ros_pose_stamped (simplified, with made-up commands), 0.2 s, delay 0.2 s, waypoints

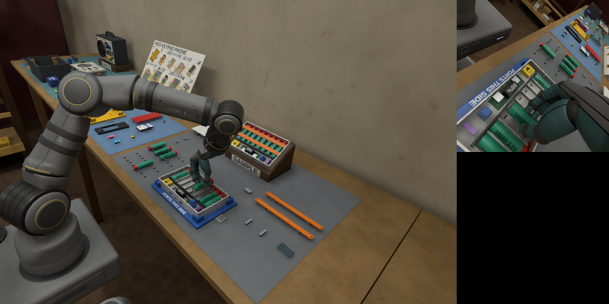R 414 -131 56, -7 -24 -97, -2 97 -24, 13, tips 12 28 104, 20 53 105, 5 54 105. Base. Camera 51 -585 508, 60 61 -52, 73 -68 6
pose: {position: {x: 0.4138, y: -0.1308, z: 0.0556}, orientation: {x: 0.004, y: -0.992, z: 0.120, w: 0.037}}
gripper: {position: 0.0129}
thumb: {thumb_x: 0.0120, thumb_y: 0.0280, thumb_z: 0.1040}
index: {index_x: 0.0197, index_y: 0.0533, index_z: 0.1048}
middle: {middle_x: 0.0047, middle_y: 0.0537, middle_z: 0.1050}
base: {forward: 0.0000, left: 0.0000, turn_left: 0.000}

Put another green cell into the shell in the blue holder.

pose: {position: {x: 0.4127, y: -0.1314, z: 0.0435}, orientation: {x: -0.001, y: -0.991, z: 0.121, w: 0.050}}
gripper: {position: 0.0003}
thumb: {thumb_x: 0.0126, thumb_y: 0.0373, thumb_z: 0.1011}
index: {index_x: 0.0195, index_y: 0.0485, index_z: 0.1032}
middle: {middle_x: 0.0046, middle_y: 0.0491, middle_z: 0.1032}
base: {forward: 0.0001, left: 0.0009, turn_left: 0.000}
